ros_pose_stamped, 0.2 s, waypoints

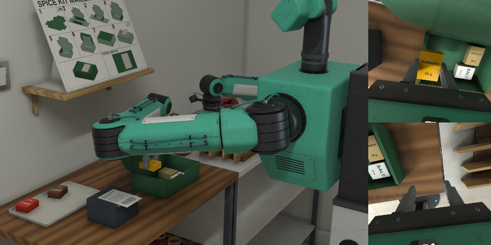R 505 -225 942, 0 -1 -100, 0 -100 1, 60. L 575 57 932, 14 0 -99, 2 -100 0, 43. Base. Camera -468 1474 1652, 51 -80 -31, -84 -54 1
right_pose: {position: {x: 0.5050, y: -0.2254, z: 0.9417}, orientation: {x: 1.000, y: 0.000, z: -0.002, w: 0.004}}
right_gripper: {position: 0.0596}
left_pose: {position: {x: 0.5753, y: 0.0573, z: 0.9322}, orientation: {x: -0.997, y: -0.009, z: -0.072, w: 0.001}}
left_gripper: {position: 0.0430}
base: {forward: 0.0000, left: 0.0000, turn_left: 0.000}

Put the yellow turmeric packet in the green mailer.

right_pose: {position: {x: 0.5049, y: -0.2263, z: 0.9414}, orientation: {x: 1.000, y: 0.000, z: -0.002, w: 0.004}}
left_pose: {position: {x: 0.5942, y: -0.0219, z: 0.9203}, orientation: {x: -0.997, y: -0.005, z: -0.075, w: -0.002}}
left_gripper: {position: 0.0309}
base: {forward: -0.0001, left: 0.0000, turn_left: -0.001}
